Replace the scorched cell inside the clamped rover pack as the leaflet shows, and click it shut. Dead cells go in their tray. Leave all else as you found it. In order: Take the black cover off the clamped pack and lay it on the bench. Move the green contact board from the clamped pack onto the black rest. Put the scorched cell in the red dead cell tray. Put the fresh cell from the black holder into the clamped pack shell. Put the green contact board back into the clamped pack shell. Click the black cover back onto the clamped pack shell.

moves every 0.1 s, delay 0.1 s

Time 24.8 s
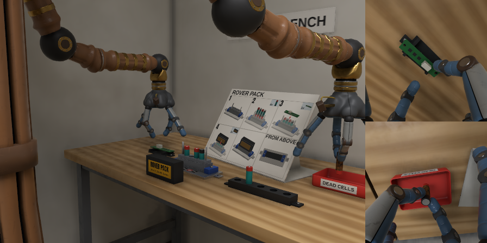C509 R613560488499600500518500598012t500485679i618500677m500516679r385500677e528470430 L475565597500600500428500431045t500532679i646500658m500467679r356500660e400480524

R509511498
R502519499
R499517499
R498510500
R498506500
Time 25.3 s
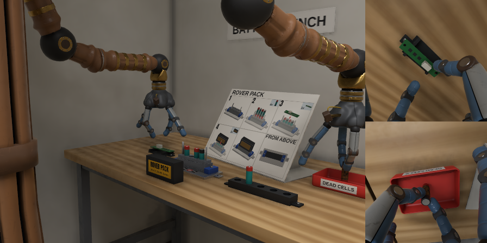C509 R617567487499600500518500598012t500485679i618500677m500516679r385500677e533465434 L475565597500600500428500431045t500532679i646500658m500467679r356500660e400480524

R498505499t500513493i499500500m499481489
Rt501508495i498500500m499487493r501500501
Rt500507497m499490495
Rt500507496i499500500r500500501
hold
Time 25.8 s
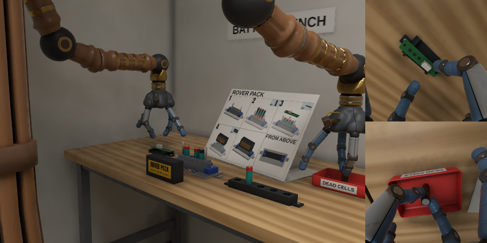C509 R617570488499600500518500598013t500484679i616500677m500517679r385500677e533465435 L475565597500600500428500431045t500532679i646500658m500467679r356500660e400480524

hold
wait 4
Rt500504498m500495497
R498497499t500500501m500499500
Rt500499500m500501500
Rt500498500m500501500
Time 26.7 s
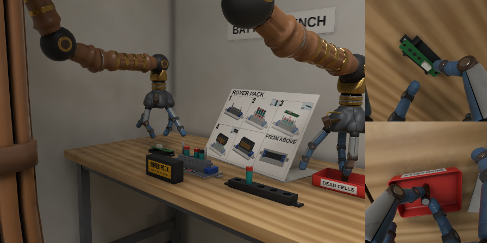C509 R617570487499600500518500598016t500483680i616500677m500518680r385500678e533465435 L475565597500600500428500431045t500532679i646500658m500467679r356500660e400480524

Rt500498499m500502499
R499496500t500497499m500503499
R499487500t500492500i513500494m500508500r487500493
R497477500500501499500t500488500i517500491m500513500r480500488
R490470499500502499500t500489500i517500490m500512500r479500487
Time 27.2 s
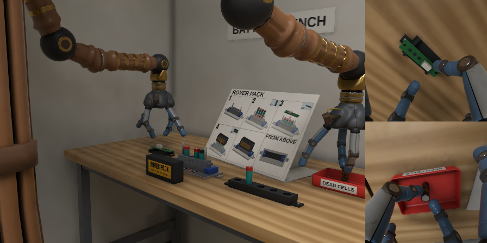C509 R617566487500600500518500598027t500476679i622500674m500523679r379500675e533465434 L475565597500600500428500431045t500532679i646500658m500467679r356500660e400480524

R481469497500504500500i516500489r484500489
R466480497500508501500i514500490r488500491
R454492496500512501500i511500492r492500493
R448498495499513501500r495500496
R448499495499513500500i502500498
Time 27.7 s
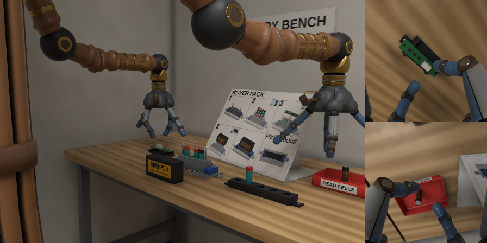C509 R601556486500600501532499595046t500468679i645500659m500533679r357500659e517477426 L475565597500600500428500431045t500532679i646500658m500467679r356500660e400480524

R448500495499513500500r498500499
R448500495500513501500i502500498
R447499496500513501500i503500497
R447499496499513501500
R448499495499513501500
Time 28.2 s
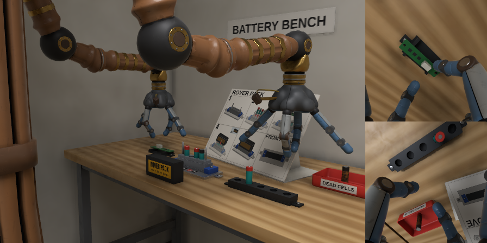C509 R573555483501600501554499584046t500467679i643500660m500533679r355500658e491487422 L475565597500600500428500431045t500532679i646500658m500467679r356500660e400480524

R449500495500513501500i504500496
R453502495500513501500
R459506496499511501500
R473514498499506501500
R487519499
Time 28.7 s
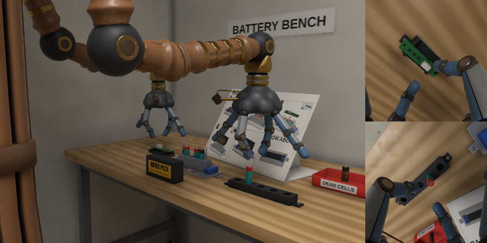C509 R549557481500600500572500570046t500467679i643500660m500533679r355500659e467490418 L475565597501600500428500431045t500532679i646500658m500467679r356500660e400480525

R495513499500500500500
hold
hold
hold
R499506505t500503500i503500497m500497500
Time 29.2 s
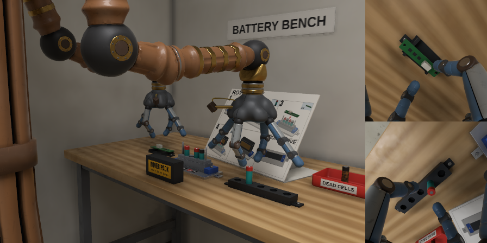C509 R547561481500600500572500569046t500467679i643500660m500533679r355500659e465490417 L475565597500600500428500431045t500532679i646500658m500467679r356500660e400480525

R500513510t500505500m500495500
R501516507500501500500t500505500
R500516502t500505500i503500497m500495500
R499510499t500505500m500495500
Rt500505500m500495500
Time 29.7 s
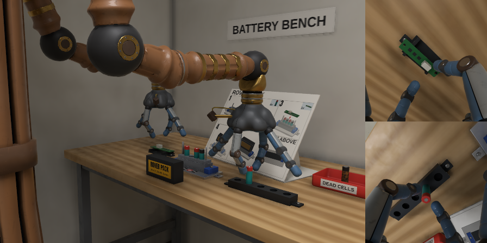C509 R548569484500600500573501569034t500474679i642500661m500528679r355500659e467490418 L475565597500600500428500431045t500532679i646500658m500467679r356500660e400480525

R499499499t500505500m500495500
Rt500505500m500495500
Rt500505500m500495500
Rt500505500m500494500
Rt500505500m500494500
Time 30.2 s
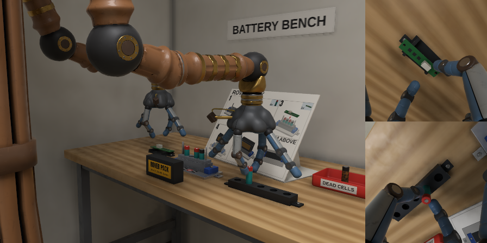C509 R548569484500600500573500569019t500482679i642500661m500521679r355500659e467490418 L475565597500600500428500431045t500532679i646500658m500467679r356500660e400480524

Rt500505500m500494500
Rt500503498m500494497
Rt500509494i501500499m500486491r502500502
R499498499t500514490i497500503m500479485r506500505 L499497499
R499487500t500515490i493500505m500479486r510500508 L499487498
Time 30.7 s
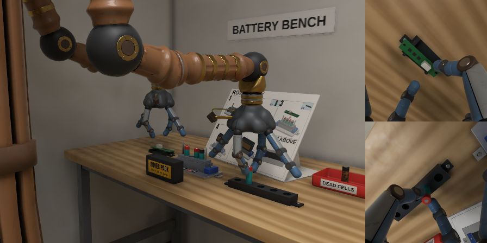C509 R548569484500600500573500569013t500484679i641500662m500517679r356500660e467490418 L475565597500600500428500431045t500532679i646500658m500467679r356500660e400480525

R498476500t500515491i492500506m500479487r509500507 L500477496
R495471503503500502500i492500506r508500506 L500474491497500497500
R490473507506500506500i492500505r508500505 L500477486493500494500
R486479510509500509500i494500504r508500505 L499483485490500491500
R483485513512499512500i497500502r507500504 L500489486487500488500
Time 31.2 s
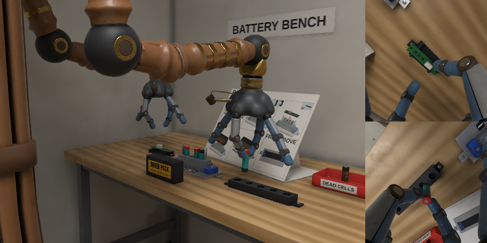C509 R545557486495600506573500569012t500485678i629500671m500517678r370500670e466490417 L476554592507600494428501431045t500532679i646500658m500467679r356500660e398482522

R480488515514499514500i495500503r508500504 L500491484486500487500
R480489516514500514500i497500502r507500504 L500490481486500487500
R480489515514500513500i498500501r506500503 L500490478486500487500
R480488515514500513500i499500500r506500503 L500490478486500487500
R479488515514500514500 L500490479485500487500
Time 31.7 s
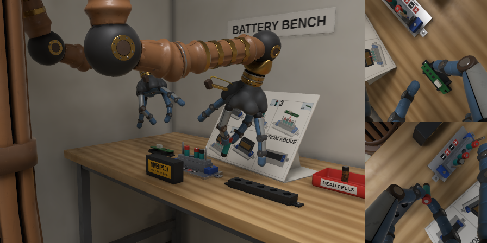C509 R533550496472591530572500569012t500485678i625500673m500517678r380500675e466490417 L477548581530591470428501431045t500532679i646500658m500467679r356500660e393484519

R479489516514500514500i498500501 L500490479485500487500
R480490516514500514500i496500502r502500501 L501490479486500486500
R480489515514500513500 L501490478486500486500
R480489515515500513500 L500490478486500487500
R479489516515500513500i497500501 L500491478486500487500
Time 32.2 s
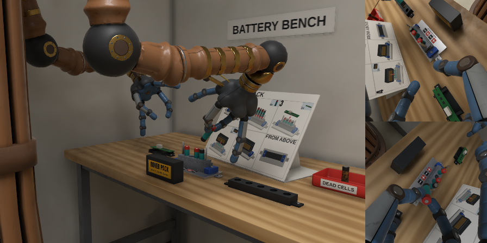C509 R522543505451571551572500569012t500485678i621500675m500517678r384500677e466490417 L479542569550570449428501430045t500532679i646500658m500467679r356500660e389485516

R479490516514500514500 L501491478486500487500
R479490516514500514500i497500501 L501491478486501487500
R480490516514500513500i497500501 L501491478486500487500
R479490516514500513500 L501491478486500487500
R479489516514500513500 L501491477486500487500
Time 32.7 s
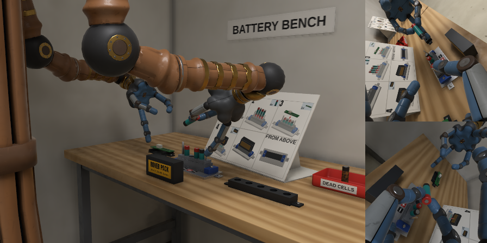C509 R510537515437541566572500569012t500485678i616500677m500517678r384500677e466490417 L480536556564541435428500430045t500532679i646500658m500467679r356500660e386487513

R479490515514500513500 L502490477486500487500
R479490515514501513500 L502491477486500487500
R480490515514501512500 L501492478487500487500
R483492512511500510500 L501493482489500489500
R487494509508500508500 L501495487492500492500
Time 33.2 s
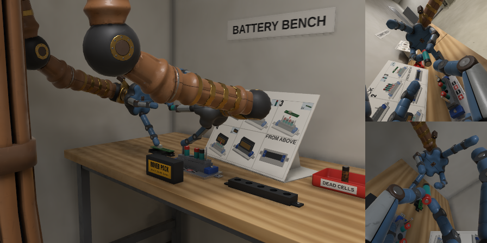C509 R499530524431508572572500569012t500485678i616500677m500517678r384500677e466490417 L481530544569507428428500430045t500532679i646500658m500467679r356500660e385487510

L500497493496500496500
R498499500
R499499499
hold
L500499498t500497500m500503500r498500498
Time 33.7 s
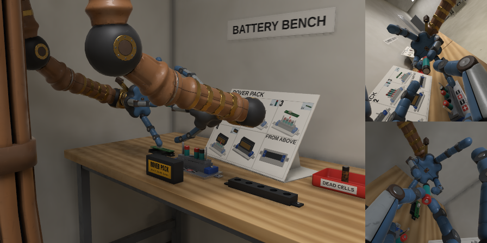C509 R496529526431500572572500569012t500485678i616500677m500517678r384500677e467490417 L482529542570500428428500430045t500532679i646500658m500467679r356500660e385487509

L505500493t500494500m500505500
L510500488500501500500m500505500
L512500486t500494500m500505500r497500497
L511500487t500494500m500505500
L506500492t500494500m500505500
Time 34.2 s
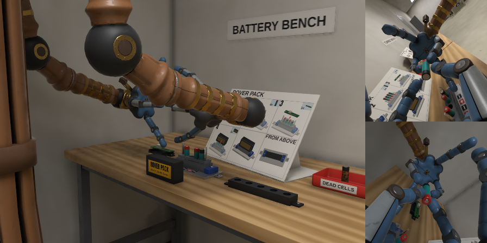C509 R496529526431501572572500569012t500485678i616500677m500517678r384500677e467490417 L486529537569500427427500431033t500525679i646500658m500473679r358500661e385488508

Lt500494500m500506500
Lt500494500m500506500
Lt500494500m500506500
Lt500494499m500506499
Lt500500499m500506499
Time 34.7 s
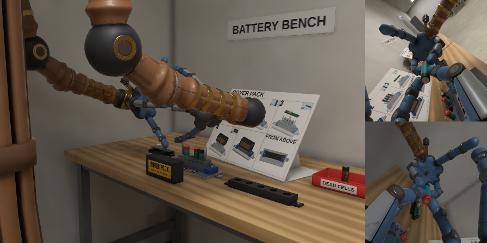C509 R496529526431501572572500569012t500485678i616500677m500517678r384500677e467490417 L487529536569500428428500431016t500517680i646500658m500481679r358500661e385488507

Lt500496498m500505498
Lt500490495i495500504m500512493r499500499
Lt500483491i492500506m500519488r503500502
Lt500482490i492500506m500521486r506500505
Rt500511494m501484492 Li492500506m500522487r507500505
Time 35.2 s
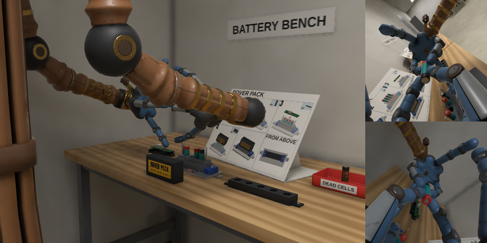C509 R496529526431501572572500569012t500485678i616500677m500517678r384500677e467490417 L487529536569500428428500431012t500515679i640500662m500483679r362500665e385488507

Rt500504498m500495497 Li492500506r505500503
R500499498t500499500m500501500 Lt500484491i492500505r504500503
Rt500499500 Li492500505r507500504
Rt500498499m500501499 Li492500505r507500504
Rt500498499m500501499 Li492500504r504500502
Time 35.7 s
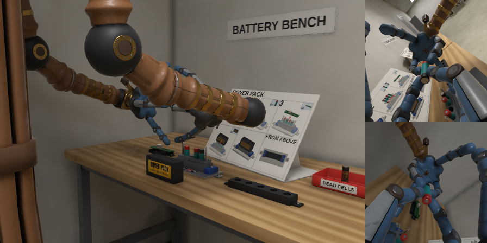C509 R497529526431501572572500569017t500483679i616500677m500519679r384500677e467490417 L487529536569500428428500431012t500515679i629500670m500483679r372500671e385488507

R501499498t500494500i506500497m500505500r495500497 Li492500504r505500502
R507499491t500488501i516500491m500513500r483500491 Li493500504r505500503
R516500481t500487501i517500491m500513500r481500489 Lr506500503
R526502472i516500490m500509500r482500488 L501500499503500502500i496500503r505500502
R532503467i514500491r487500491 L504501499506500506500
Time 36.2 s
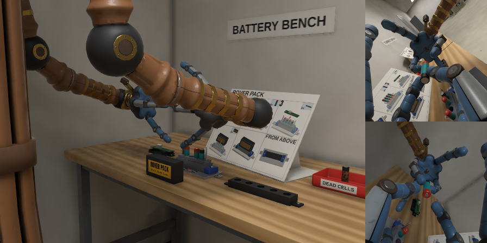C509 R502529520431500573573500569041t500470679i631500669m500531678r368500669e468490417 L487530536569501428428500431012t500515679i619500675m500483679r380500675e385488508

R529503470497500496500i512500490r489500491 L506501499510500509500i497500501m501522486r503500501
R522503477493501491500i509500493 L507502499512500511500
R518503483490501488500r496500496 L507503499513500513500
R516503485489502486500i505500496r498500498 L508503499514500513500
R518504483488502485500 L508503499514500513500
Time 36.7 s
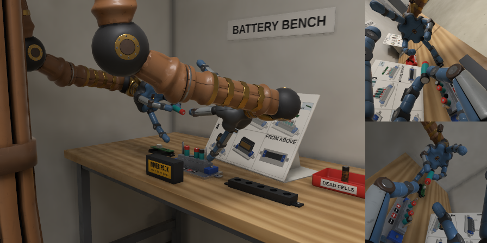C509 R516532507434518573574498567046t500468679i644500659m500533678r355500658e470490416 L491532536566529431427499431012t500515679i615500677m500483679r384500677e384489504

R520505482488502486500i501500499 L508503499514500513500
R521506481489502486500i501500499 L508503499514500512500
R521507481489502486500i502500498 L509503499514499512500
R520507481488502486500 L509503498514499513500
R520506482488502485500 L509503499514500513500
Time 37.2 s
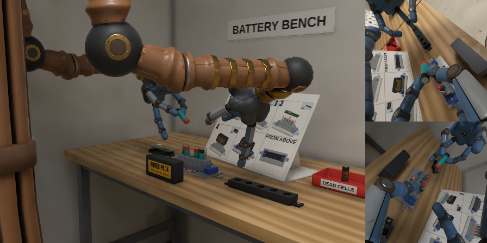C509 R528537497446550568575492565046t500468679i644500659m500533678r355500658e467490415 L496536536555561443428500431012t500515679i615500677m500483679r384500677e384489502

R520506482488502485500 L509503499514500513500
R520507482488502486500 L508503498513500513500
R519507482488502486500 L508503498513500513500
R520506482488503485500 L509503499514500512500
R520507482488503485500 L509504498514500513500
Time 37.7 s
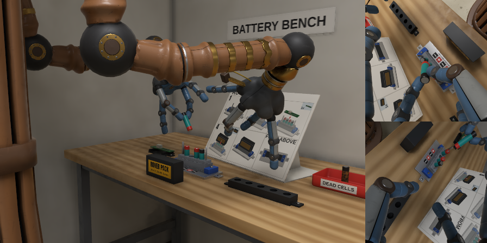C509 R540542487466576556575485565046t500468679i644500659m500533678r355500658e465491415 L501539537536585462428499431012t500515679i615500677m500483679r384500677e389488503

R519507481488502486500 L508504498514500513500
R519507482488502486500 L509504498514500513500
R519507483488503485500 L509504498514500513500
R519508482488503485500 L508504498514500513500
R519508482488502485500 L507506498513500512500
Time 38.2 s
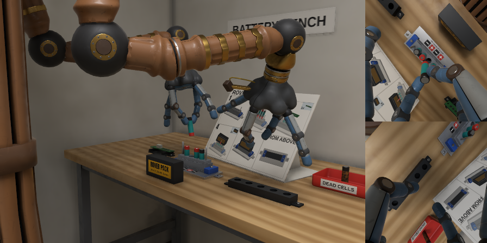C509 R553547476492592538573480565046t500468679i644500659m500533678r355500658e461490414 L506542537513598486428500431012t500515679i615500677m500483679r384500677e399485506

R519508483489502485500 L506517498510500509500
R518507484489502486500 L504528499507500506500
R514506487491502488500e492499502 L501531499
R509505491493502491500 L499527499
R503502495496502495500 L498515500
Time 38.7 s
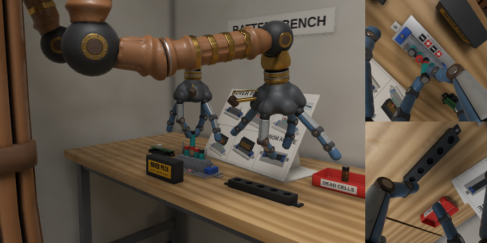C509 R565551466517597519570475567046t500468679i644500659m499533678r355500658e456490414 L508557537499600499428499431012t500515679i615500677m500483679r384500677e408482508

R500500499
hold
hold
Lm499522487r501500500
R498499500
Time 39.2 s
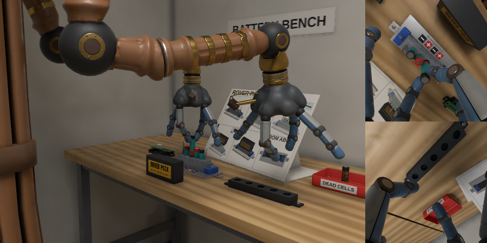C509 R565552466518597518570474566046t500468679i644500659m500533678r355500658e455490414 L508558537500600499428500431012t500515679i615500677m500483679r384500677e407482508

hold
R498500500 L498499501
hold
hold
hold
L498502499502500500500
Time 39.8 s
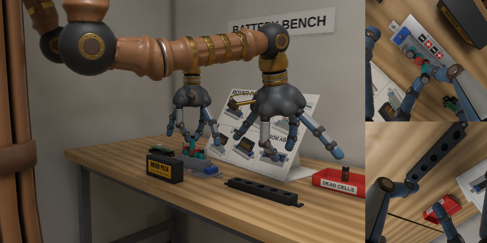C509 R565552466518597518570474566046t500468679i644500659m500533678r355500658e455490414 L508558537500600499428500431012t500515679i615500677m500483679r385500677e407482508

L497504498504500501500
L497504498
L498502499
L499501500
L499502500
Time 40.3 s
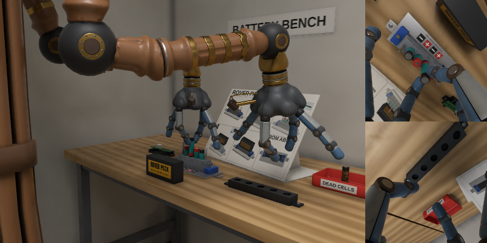C509 R565552466518597518570474566046t500468679i644500659m500533678r355500658e455490414 L507559537499600503428501430012t500515679i615500677m500483679r385500677e407483507

L499502500
L499502500
L499501500
L498501500
L498501500
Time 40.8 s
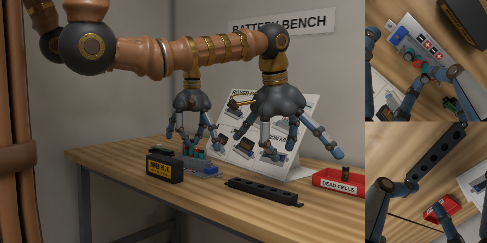C509 R565552466518597518570474566046t500468679i644500659m500533678r355500658e455490414 L507561537499600503428501431012t500515679i615500677m500483679r385500677e407483507

hold
hold
hold
L499503499
L499507499
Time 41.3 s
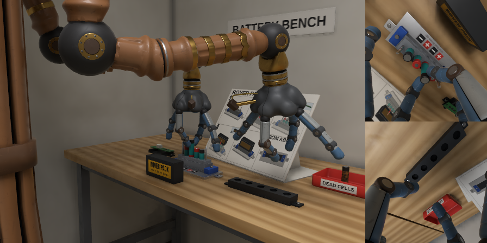C509 R565552466518597518570474566046t500468679i644500659m500533678r355500658e455490414 L507562537499600503428501431012t500515679i615500677m500483679r385500677e407483507

L499510500
L499510500
L498508500
L498506500
L499504500
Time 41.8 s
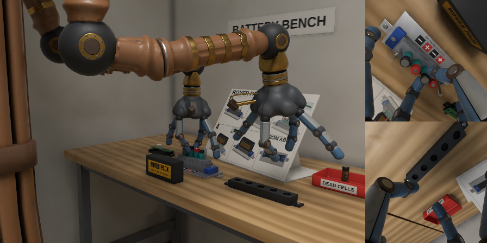C509 R565552466518597518570474566046t500468679i644500659m500533678r355500658e455490414 L507567537499600503428501431012t500515679i615500677m500483679r385500677e408482507

L499502500
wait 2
Lt500492496m500511494
L499499499t500501500m500501500
Lm500499500
Lt500501500m500499500
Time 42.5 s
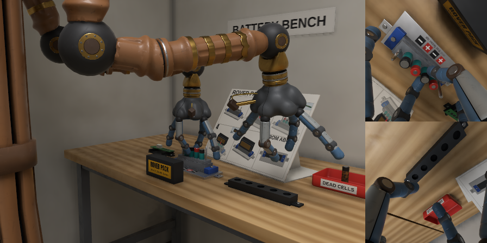C509 R565552466518597518570474566046t500468679i644500659m500533678r355500658e455490414 L507568537499600503428501431014t500516680i615500677m500482679r385500677e408482507

Lt500501499m500498499
L498498500t500503499i502500499m500497499r498500499
L498488500t500510499i513500493m500491499r487500493
L498477502t500513500i521500489m500488500r483500491
L495471508t500510500i518500490m500492500r479500487
L490471517t500504500i515500489m500496501
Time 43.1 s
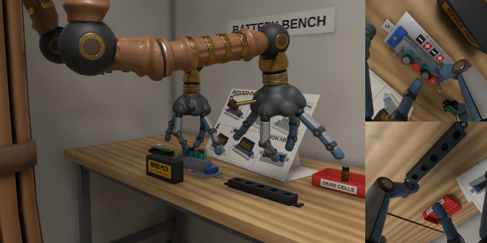C509 R565552466518597518570474566046t500468679i644500659m500533678r355500658e455490414 L507563537500600503428502431031t500525679i627500671m500474678r375500672e407483507

L483482530499500500500i510500492r489500492
L478495541i509500493r493500495
L475501546r495500496
L475502546i502500498r495500497
L474501546500500500500
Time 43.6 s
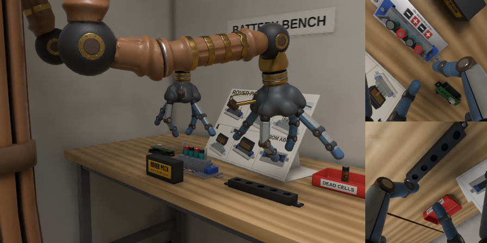C509 R565552466518597518570474566046t500468679i644500659m500533678r355500658e455490414 L498555554500600502428501431040t500530679i645500658m500470679r358500660e403483510

L475501545
L475501545500500500500i503500497
L475501545
L475502545500500500500
L476506543
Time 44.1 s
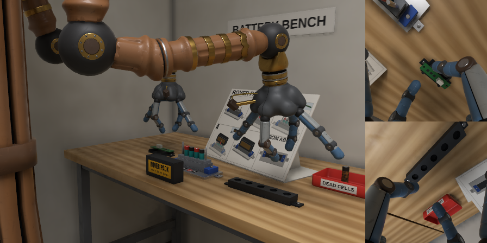C509 R565552466518597518570474566046t500468679i644500659m500533678r355500658e455490414 L485557579500600501428501431040t500530679i643500660m500470679r354500657e400482517

L480517536500500500500i504500496
L484528528
L490530516
L496524505
L499513499
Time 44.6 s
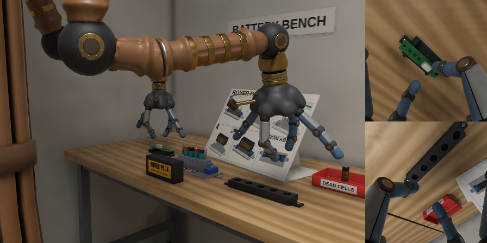C509 R565552466518597518570474566046t500468679i644500659m500533678r355500658e455490414 L475568597500600499427499431040t500530679i643500660m500470679r354500658e402479525

L500503498
hold
R499499500
hold
hold
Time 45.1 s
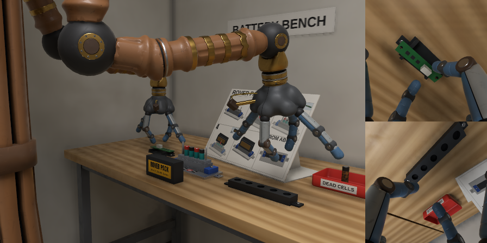C509 R565552466518597518570474566046t500468679i644500659m500533678r355500658e455490414 L475571597500600500427500431040t500530679i643500660m500470679r354500658e402479525

L500500499
hold
hold
hold
L499505500t500496500i503500497m500505500
L500510500
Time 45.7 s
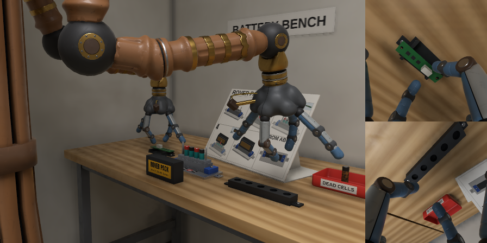C509 R565552466518597518570474566046t500468679i644500659m500533678r355500658e455490414 L475572597500600500427500431040t500530679i643500660m500470679r354500658e402479525

L500511500t500496500m500505500
L500510500t500496500m500506500
L499507500t500496500m500505500
Lt500496500m500506499
Lt500496500m500506499
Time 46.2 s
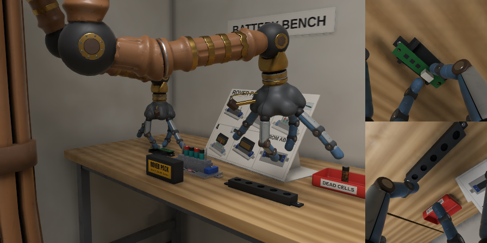C509 R565552466518597518570474566046t500468679i644500659m500533678r355500658e455490414 L476577597500600500427500431025t500523679i642500661m500478679r354500658e404478527

Lt500496500m500505500
Lt500496500m500504500
Lt500495500m500505500
L499499499t500495500m500505500
Lt500495500m500505500
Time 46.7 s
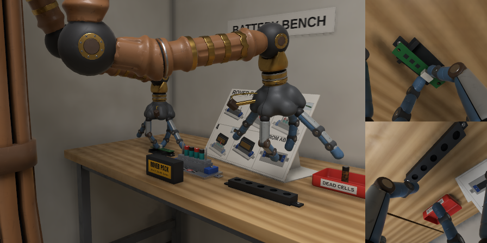C509 R565552466518597518570474566046t500468679i644500659m500533678r355500658e455490414 L476577597500600500427500431012t500516679i642500661m500485679r354500658e403478527

Lt500498498i503500497m500504497r501500501
Lt500495496i501500499m500509494r505500504
L499498499t500492494i497500503m500513491r508500506
L499487500t500493496i494500505m500512493r508500506
L500474499i492500506m500513493r508500506
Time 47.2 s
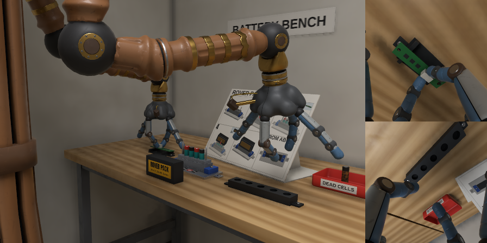C509 R565552466518597518570474566046t500468679i644500659m500533678r355500658e455490414 L475576597500600500427500431010t500515678i639500663m500486679r360500662e403478526

L503461494t500493497i492500505r508500506
L507455485i494500504r508500505
L514463472i494500504r508500505
L520476460499500501500i492500505r508500505
L523488453i494500504r508500505
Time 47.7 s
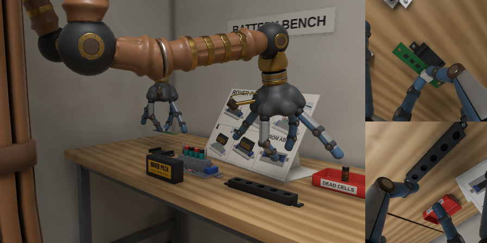C509 R565552466518597518570474566046t500468679i644500659m500533678r355500658e455490414 L480557588501600501428501431009t500515678i629500671m500486679r371500670e400481521

L525495451r508500504
L525497451i498500501r509500504
L524498451i500500499r507500503
L525498451
L525497451i498500501m500514492
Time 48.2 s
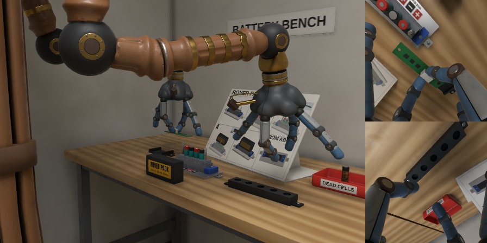C509 R565552466518597518570474566046t500468679i644500659m500533678r355500658e455490414 L496554559500600500428500431010t500515678i623500674m500486679r384500676e403483511

L524497451i494500503r501500501
L523499454
L517504465
L510509478
L504507490i498500501
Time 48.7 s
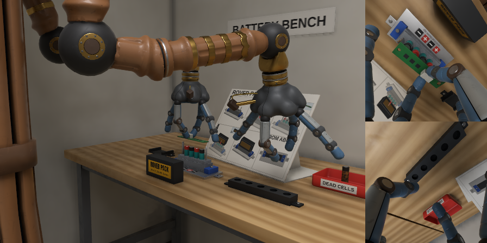C509 R565552466518597518570474566046t500468679i644500659m500533678r355500658e455490414 L506555539499600500428500431010t500515678i618500676m500486679r384500677e407483508

hold
L498499500
hold
hold
hold
L499500499503500496500
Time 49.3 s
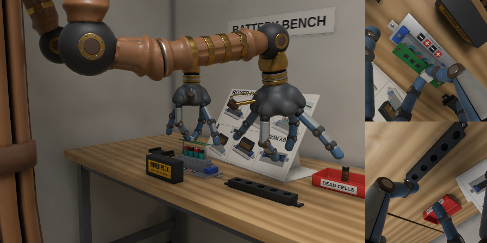C509 R565552466518597518570474566046t500468679i644500659m500533678r355500658e455490414 L507557537500600500428500431010t500515678i616500677m500486679r384500677e407482507

L498501498506500493500
L497502498504500495500
L498502500
L499502501
L499503500
